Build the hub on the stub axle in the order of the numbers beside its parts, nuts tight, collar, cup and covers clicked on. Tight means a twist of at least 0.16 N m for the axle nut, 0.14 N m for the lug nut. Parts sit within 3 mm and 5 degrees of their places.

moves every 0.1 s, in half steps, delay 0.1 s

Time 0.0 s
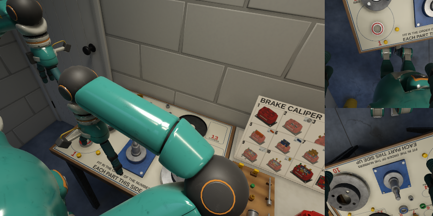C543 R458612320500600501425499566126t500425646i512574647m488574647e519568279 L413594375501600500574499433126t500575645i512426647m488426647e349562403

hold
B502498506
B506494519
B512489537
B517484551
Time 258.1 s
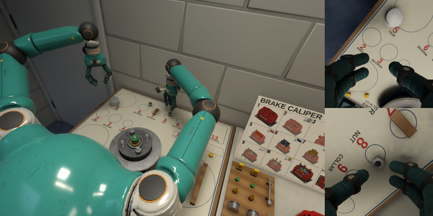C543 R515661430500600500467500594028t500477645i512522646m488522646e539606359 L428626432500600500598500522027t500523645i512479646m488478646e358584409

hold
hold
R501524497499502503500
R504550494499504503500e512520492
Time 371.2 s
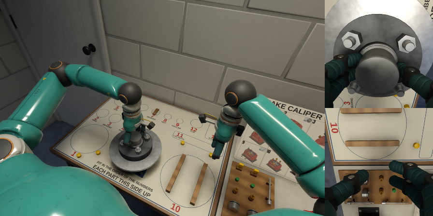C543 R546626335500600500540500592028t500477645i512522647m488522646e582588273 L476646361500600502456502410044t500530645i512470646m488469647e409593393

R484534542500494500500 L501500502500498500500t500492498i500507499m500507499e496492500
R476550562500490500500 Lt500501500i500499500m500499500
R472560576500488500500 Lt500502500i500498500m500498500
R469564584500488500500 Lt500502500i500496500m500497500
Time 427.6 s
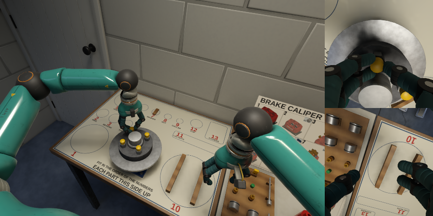C543 R544626311500600501400500506052t500465646i512534646m488534647e580587248 L472643374500600500594500535009t500513645i512487646m488488646e398590369

hold
L507498501502504499500
L508498503502506499500
hold
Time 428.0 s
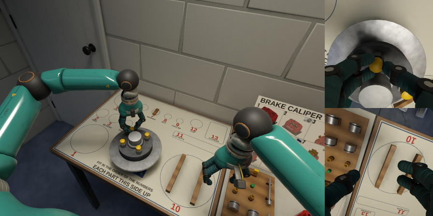C543 R544626311500600501400500506052t500465646i512534646m488534647e580587248 L472643374500600500595500532009t500512645i512486647m488488647e398590369

L507500501499502498500
hold
Lt500491496i500513495m500512496
Lt500493497i500510496m500509497
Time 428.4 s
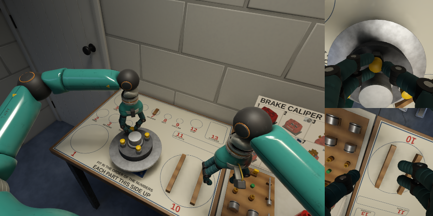C543 R544626311500600501400500506052t500465646i512534646m488534647e580587248 L473643374500600500595500530009t500512645i512486647m488487647e399590369

L503500501t500498499i500504499m500503499
L501500502t500501500i500499500m500499500
L500500500t500502500i500498500m500498500
L497500499t500503500i500497500m500497500
Lt500504500i500497500m500496500
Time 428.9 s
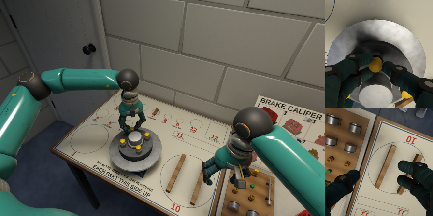C543 R544626311500600501400500506052t500465646i512534646m488534647e580587248 L473643374500600500595500530012t500513645i512484647m488485647e398590369

L498498501t500506500i500495499m500494499
L498498501i500498499m500496499
Lt500504501
hold
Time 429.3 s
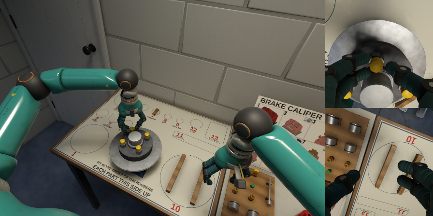C543 R544626311500600500400500506052t500465646i512534646m488534647e580587248 L472643374501600500595499530022t500519645i512480647m488480647e398590369

hold
L500492500t500502500i500499500
L500484500t500503500i500497500m500497500
L500472500
L497464499t500504500i500496500m500496500
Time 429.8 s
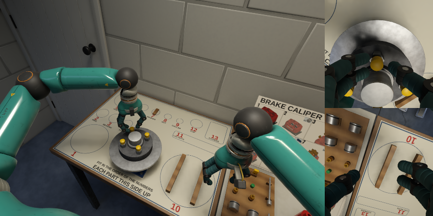C543 R544626311500600500400500506052t500465646i512534646m488534647e580587248 L472641374501600500595500530026t500522646i512479646m488479646e398589368

L481468494t500508500i500492500m500492500
L459474490
L436470486
L418464481
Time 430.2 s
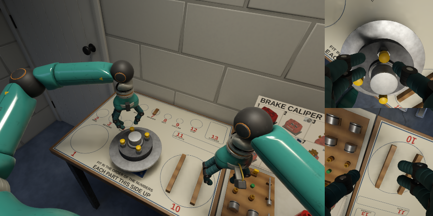C543 R545626311500600500400499506052t500465646i512534646m488534647e580587248 L468634373501600500595499530040t500529646i512472647m488472646e393586368

L409462477t500501500
L409462477e414478473
L410462479
L415464479499500503500
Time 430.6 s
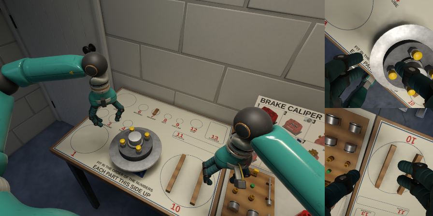C543 R544626311499600500400499506052t500465646i512534646m488534647e580587248 L449626368501600500595499530044t500531646i512470646m488470646e375582363

L433472483
L456482489
L478490496
hold
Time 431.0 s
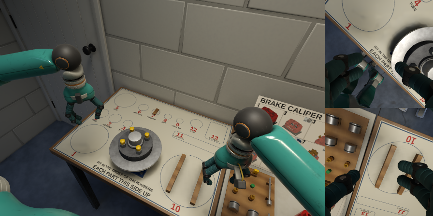C543 R544626311500600501400500506052t500465646i512534646m488534647e580587248 L434619364501600500595499530045t500531646i512470646m488470646e362580357

hold
hold
hold
hold
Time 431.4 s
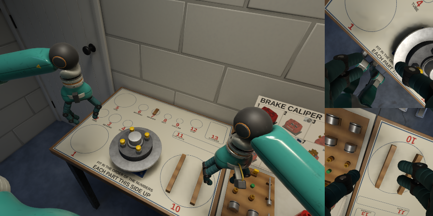C543 R544626311500600500400500506052t500465646i512534646m488534647e580587248 L433619364500600500595500530045t500531646i512470646m488470646e361580357

hold
hold
hold
hold
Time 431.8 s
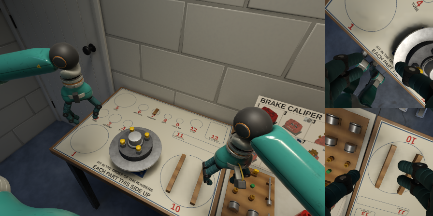C543 R544626311500600500400500506052t500465646i512534646m488534647e580587248 L433619364500600500595500530045t500531646i512470646m488470646e361580357

hold
hold
hold
hold
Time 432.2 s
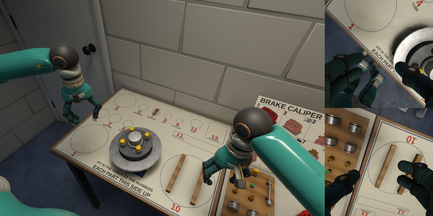C543 R544626311500600500400500506052t500465646i512534646m488534647e580587248 L433619364500600500595500530045t500531646i512470646m488470646e361580357

done
